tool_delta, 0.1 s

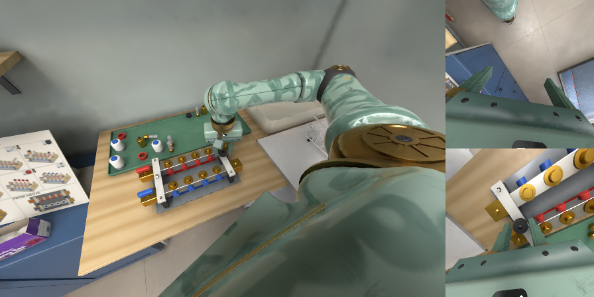R 2 418 336, 1 100 -1, -100 1 -9, 37. L -446 287 -273, -1 100 0, -31 0 -95, 110. Base. Head -42 50. Camera 1410, 0 77 64, 100 0 0

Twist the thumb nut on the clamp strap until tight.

R500500500502500442500 L500500500 B500500500
